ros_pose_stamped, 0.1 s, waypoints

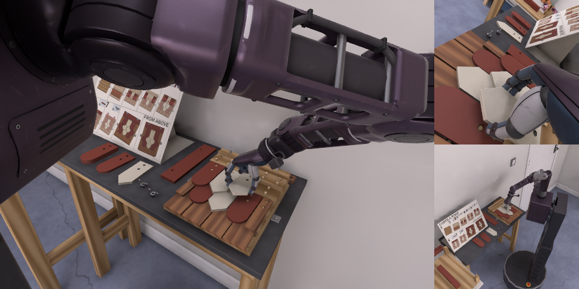R 355 -278 66, -10 4 -99, 38 92 0, 51, tips 13 8 105, 20 71 106, 5 71 105, -9 36 47, -18 35 42. Base. Camera -153 -272 475, 86 11 -50, 16 -98 6
pose: {position: {x: 0.3545, y: -0.2782, z: 0.0659}, orientation: {x: -0.195, y: -0.979, z: -0.011, w: 0.055}}
gripper: {position: 0.0506}
thumb: {thumb_x: 0.0129, thumb_y: 0.0077, thumb_z: 0.1047}
index: {index_x: 0.0196, index_y: 0.0709, index_z: 0.1055}
middle: {middle_x: 0.0050, middle_y: 0.0710, middle_z: 0.1052}
ring: {ring_x: -0.0086, ring_y: 0.0356, ring_z: 0.0468}
little: {little_x: -0.0184, little_y: 0.0349, little_z: 0.0423}
base: {forward: 0.0000, left: 0.0000, turn_left: 0.000}

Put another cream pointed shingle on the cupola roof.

pose: {position: {x: 0.3546, y: -0.2776, z: 0.0616}, orientation: {x: -0.195, y: -0.979, z: -0.008, w: 0.053}}
gripper: {position: 0.0356}
thumb: {thumb_x: 0.0128, thumb_y: 0.0199, thumb_z: 0.1044}
index: {index_x: 0.0192, index_y: 0.0654, index_z: 0.1054}
middle: {middle_x: 0.0050, middle_y: 0.0646, middle_z: 0.1042}
ring: {ring_x: -0.0089, ring_y: 0.0350, ring_z: 0.0474}
little: {little_x: -0.0178, little_y: 0.0340, little_z: 0.0432}
base: {forward: 0.0001, left: -0.0004, turn_left: 0.000}
